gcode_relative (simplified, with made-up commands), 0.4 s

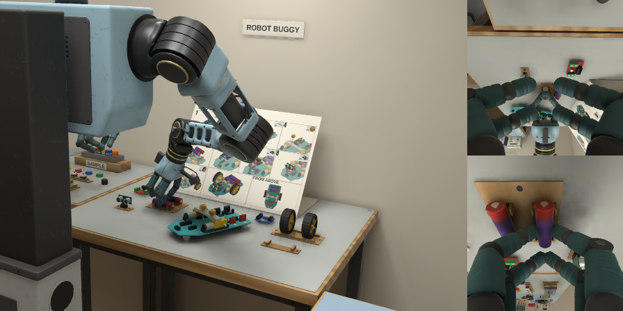R 441 66 31, 0 41 -91, -100 0 0, 10, tips 19 -13 130, 19 13 130, -19 5 127, -19 -5 127. L 439 258 131, 0 -41 -91, 100 0 0, 16, tips 19 16 109, 19 -16 109, -19 -16 109, -19 16 109. Base. Camera -739 -737 534, 87 42 -25, 45 -89 4

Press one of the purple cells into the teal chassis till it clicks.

T1 G91 G1 X-0.5 Y-3.4 Z22.4 A0.3 B-0.3 C-1.0 S0.0
T1 M100 (thumb) -0.1 1.0 0.2
T1 M100 (index) 0.0 -1.7 -2.0
T1 M100 (middle) 0.0 -1.0 0.9
T1 M100 (ring) 0.0 0.7 1.0
T2 G91 G1 X0.0 Y0.0 Z0.0 A0.0 B0.0 C0.0 S16.6
